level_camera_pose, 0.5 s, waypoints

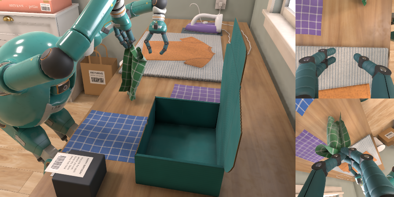R -82 356 995, 16 91 39, -70 -17 69, 0, tips 0 -6 145, 12 -1 146, -12 4 146. L 40 484 1240, -8 94 -33, -97 0 23, 41, tips 0 29 145, 12 -28 147, -12 -29 147. Base. Camera 1382, 0 53 85, 100 0 0
R479589499516591539430483569000t500500500i500500500m500500500 L510621560492594467403500523041t500500500i500500500m500500500 B500500500

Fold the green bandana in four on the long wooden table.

R479576496521584549412495547000t500531479i500477485m500477487 L505620565490588454403500523040
